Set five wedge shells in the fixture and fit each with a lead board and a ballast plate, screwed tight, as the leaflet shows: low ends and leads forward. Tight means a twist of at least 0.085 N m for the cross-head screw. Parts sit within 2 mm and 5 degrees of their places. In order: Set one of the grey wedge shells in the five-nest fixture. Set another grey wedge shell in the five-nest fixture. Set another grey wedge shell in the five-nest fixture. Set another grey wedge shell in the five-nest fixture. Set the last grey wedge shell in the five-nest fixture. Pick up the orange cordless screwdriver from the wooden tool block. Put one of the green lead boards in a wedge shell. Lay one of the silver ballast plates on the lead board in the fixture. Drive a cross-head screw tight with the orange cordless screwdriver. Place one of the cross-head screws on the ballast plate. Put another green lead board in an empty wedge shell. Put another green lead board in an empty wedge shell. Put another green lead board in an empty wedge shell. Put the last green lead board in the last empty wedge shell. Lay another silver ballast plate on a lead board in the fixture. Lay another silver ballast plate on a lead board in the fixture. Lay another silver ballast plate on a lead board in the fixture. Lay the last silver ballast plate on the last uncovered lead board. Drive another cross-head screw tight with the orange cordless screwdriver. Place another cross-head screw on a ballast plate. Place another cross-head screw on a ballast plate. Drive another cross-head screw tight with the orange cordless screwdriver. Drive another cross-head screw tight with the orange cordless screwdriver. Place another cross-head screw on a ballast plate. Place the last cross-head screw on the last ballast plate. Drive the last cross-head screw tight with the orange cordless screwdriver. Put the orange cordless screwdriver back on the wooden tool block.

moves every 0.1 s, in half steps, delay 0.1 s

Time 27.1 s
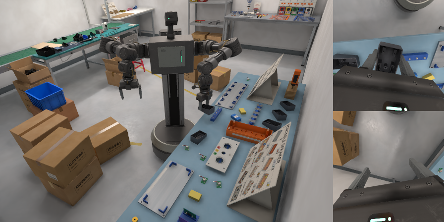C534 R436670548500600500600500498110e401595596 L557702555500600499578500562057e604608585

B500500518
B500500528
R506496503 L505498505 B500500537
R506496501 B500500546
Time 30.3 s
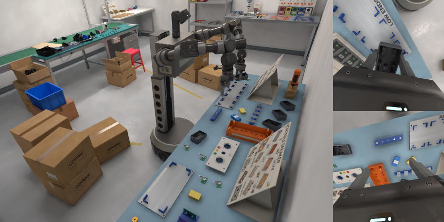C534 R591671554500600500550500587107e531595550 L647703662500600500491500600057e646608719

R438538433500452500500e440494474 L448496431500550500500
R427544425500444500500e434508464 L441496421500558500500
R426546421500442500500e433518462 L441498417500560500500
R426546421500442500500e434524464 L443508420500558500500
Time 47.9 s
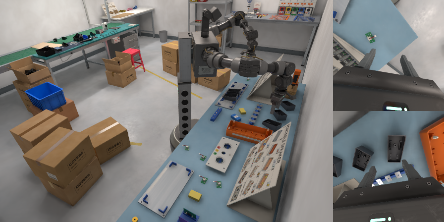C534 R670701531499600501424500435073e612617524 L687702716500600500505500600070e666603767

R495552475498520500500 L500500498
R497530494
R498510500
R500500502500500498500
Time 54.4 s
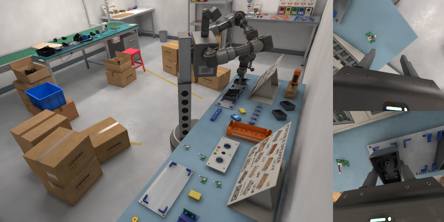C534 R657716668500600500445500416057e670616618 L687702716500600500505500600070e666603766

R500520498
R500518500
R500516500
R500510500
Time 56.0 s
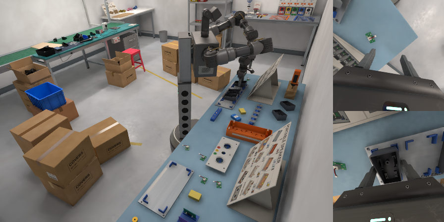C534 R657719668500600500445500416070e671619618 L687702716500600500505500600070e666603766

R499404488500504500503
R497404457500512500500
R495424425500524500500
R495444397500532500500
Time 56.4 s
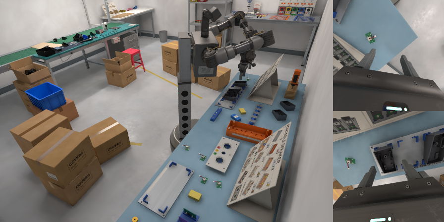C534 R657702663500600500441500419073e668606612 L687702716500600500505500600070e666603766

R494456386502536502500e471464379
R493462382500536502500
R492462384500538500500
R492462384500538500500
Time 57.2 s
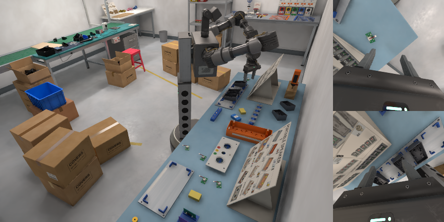C534 R655686619500600501410500456073e650595565 L687702716500600500505500600070e666603766

R492462384498536500500e402490399
R493462382498538500500e396488410
R496466385500538502500e399498421
R506472384500536502500e406506430
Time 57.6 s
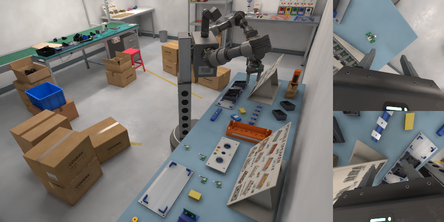C534 R653679597500600501402500479073e632593545 L687702716500600500505500600070e666603766

R519484383498532500500e422512446
R538506392498524500500e454522464
R559526402498518500500
R575546419498510500500
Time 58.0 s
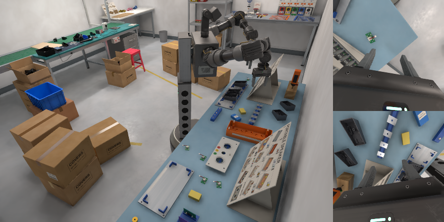C534 R657678576500600502400500498073e616595533 L687702716500600500505500600070e666603766

R585558430
R590564439
R590566443
R588566444
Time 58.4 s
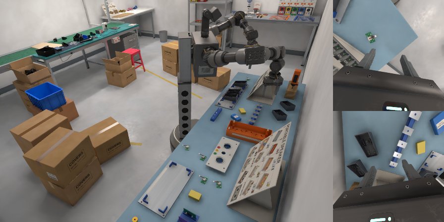C534 R673688563499600502400499502073e621602533 L687702716500600500505500600070e666603766

R588568444
R578572453e560550524
R563576463e552556521
R539570479e535554510
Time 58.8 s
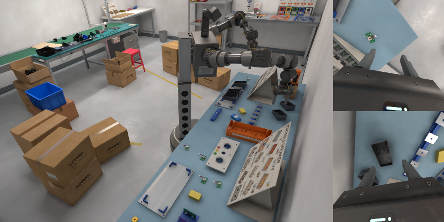C534 R688701553499600501400499502073e632609537 L687702716500600500505500600070e666603766

R519556490e521538507
R508532499498500498500e510524501
R502514500 L498500502
hold
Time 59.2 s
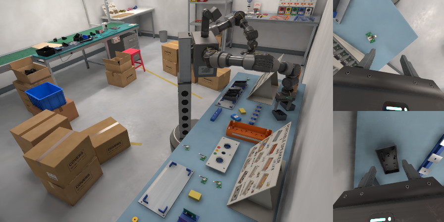C534 R692711551500600501400500502073e637617539 L687702716500600500505500600070e666603766

hold
hold
R498516500
R494532499e497530492
R494546499e499540492
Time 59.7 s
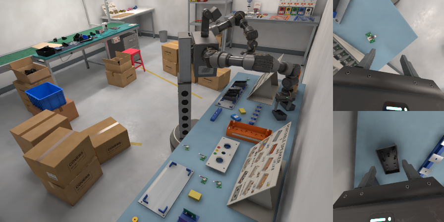C534 R692712551500600501400500502073e637618538 L687702716500600500505500600070e666603767

R496546498e502534496 L500500498
R498542498
R500532500
R500522502498500500500
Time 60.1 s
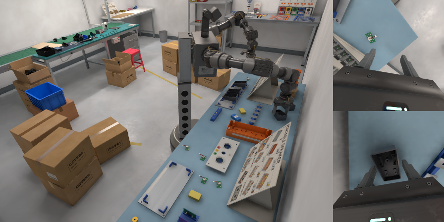C534 R691720550500600500400500502073e637625538 L687702716500600500505500600070e666603766

R500512502498500500473
hold
hold
hold
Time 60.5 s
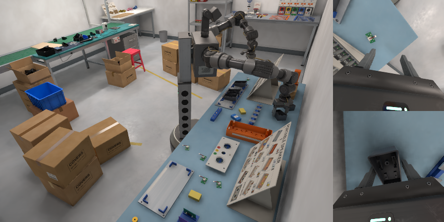C534 R691724551500600500400500502064e638626538 L687702716500600500505500600070e666603766

hold
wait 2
R500476500
R500450500
R500418500
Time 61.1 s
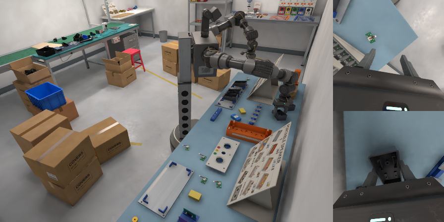C534 R691723551500600500400500502057e638626538 L687702716500600500505500600070e666603766

R494400503
R480388514
R463392524e463440487
R445400535e455430488
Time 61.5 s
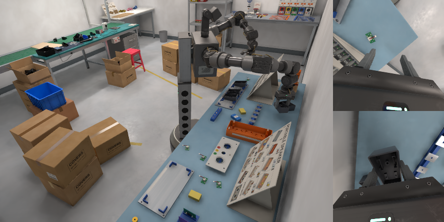C534 R690705551501600500400501502057e634617536 L687702716500600500505500600070e666603766

R432408542e451428490
R427414549e451436492
R427418553502498502500e452438496
R430428564502492502500e459438505
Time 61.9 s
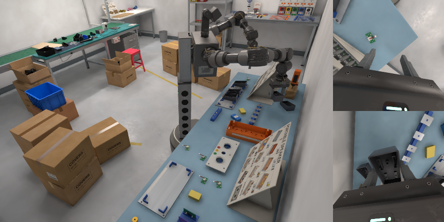C534 R679686559501600499400501502057e625604534 L687702716500600500505500600070e666603766

R434436578502484502500e472444511
R440454595500476502500e495454522
R450468607500468502500e514460530
R460484614500464502500e533462542
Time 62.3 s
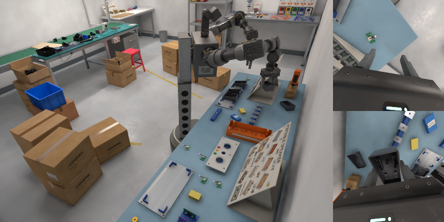C534 R666674573501600500400501493057e619594535 L687702716500600500505500600070e666603766

R467494619502460502500e544462552
R469500621502458502500
R469502623502458502500
R469502623502458502500
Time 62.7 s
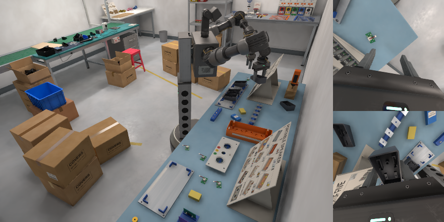C534 R659672595501600499405501468057e627586545 L687702716500600500505500600070e666603766

R469502621502458502500e557466590
R469500623502458500500e554464599 L500500502
R469500623502458500500e553468607
R468504625502458502500e552476613
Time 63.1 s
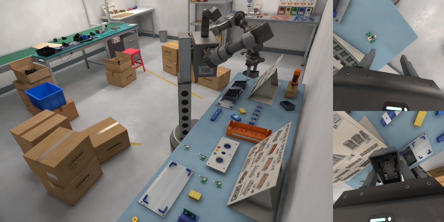C534 R654672618501600499418500443057e637580562 L687702716500600500505500600070e666603766

R469510621502458502500e550486617
R472530613502460502500e554502620
R476554598502466500500
R481586568502476500500 L500500498
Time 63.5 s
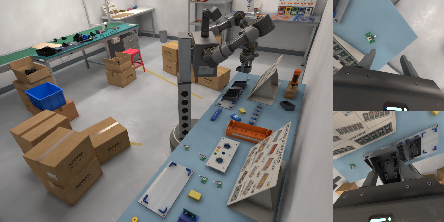C534 R648674640501600499436500423057e647576585 L687702716500600500505500600070e666603767

R489606539502486500500
R494618515
R498618504
R500608500
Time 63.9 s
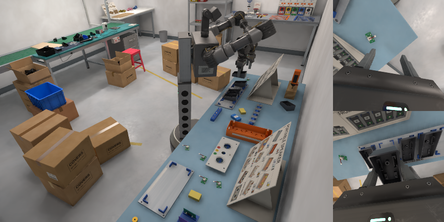C534 R646692650500600500446500416057e660589600 L687702716500600500505500600070e666603766

R498598500
R498578500
R498560500
R500532500
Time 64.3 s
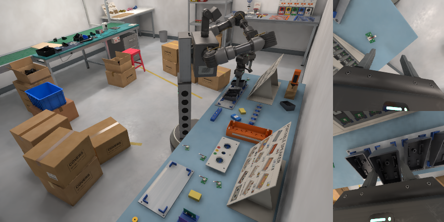C534 R645711650500600500446500416057e668607605 L687702716500600500505500600070e666603766

hold
hold
hold
R498510502
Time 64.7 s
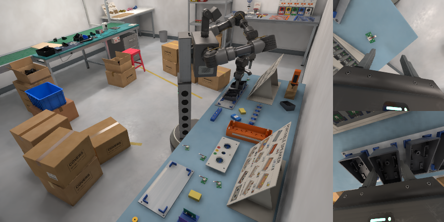C534 R646715650500600500445500416057e669611606 L687702716500600500505500600070e666603766

R498520500
R498524500
R500520500
R500518500
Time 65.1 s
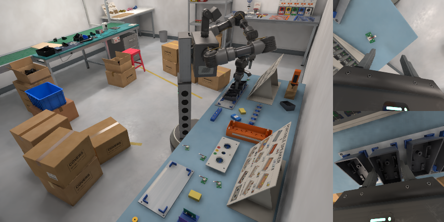C534 R645718650500600500446500416057e670614606 L687702716500600500505500600070e666603766

R500514500
R500510500
hold
hold
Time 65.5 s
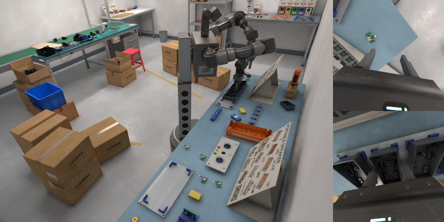C534 R645721650500600500445500416057e671617607 L687702716500600500505500600070e666603766

R500500500
hold
hold
R500500500500500500514
R500500500500500500513
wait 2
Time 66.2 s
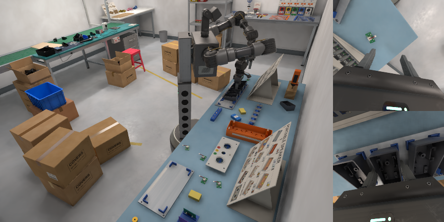C534 R645722650500600500445500416061e671618607 L687702716500600500505500600070e666603766

hold
hold
R498490500
R498470500
R500440500
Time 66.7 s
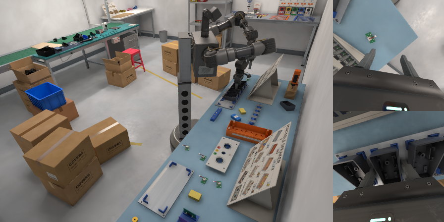C534 R645721650500600500445500416070e671617607 L687702716500600500505500600070e666603766

R502412498
R511398491500504500503
R523394477500510502500e457400442
R537400462500514502500
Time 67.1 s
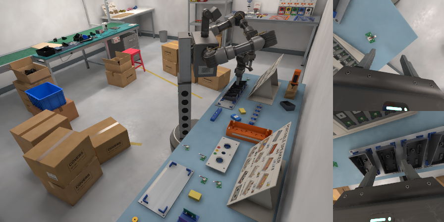C534 R647704649501600500444500417071e667604603 L687702716500600500505500600070e666603766

R548404452500518502500
R555408446500520500500
R557412445498520500500
R555414446498520500500
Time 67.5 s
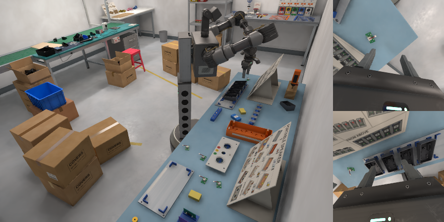C534 R656685640500600500435500424073e657588587 L687702716500600500505500600070e666603766

R555412446498520500500
R555410446500522500500e446458451
R555412444500520500500e448460463
R557414445500520500500e453464474
